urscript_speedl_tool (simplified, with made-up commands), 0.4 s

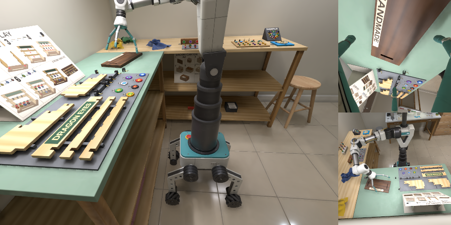R -338 246 1079, -14 92 -37, 90 -3 -43, 175, tips 0 -119 185, 103 59 184, -103 59 184. Base. Camera 1143, -3 58 82, 100 5 0

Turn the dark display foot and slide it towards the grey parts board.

speedl(in_tool([0.094, -0.002, -0.004, 0.00, 0.61, -0.19]), a=5)
rq_move(0)
set_thumb([0.000, 0.000, 0.000])
set_index([0.000, 0.000, 0.000])
set_middle([0.000, 0.000, 0.000])
set_base([0.000, 0.000, 0.000])
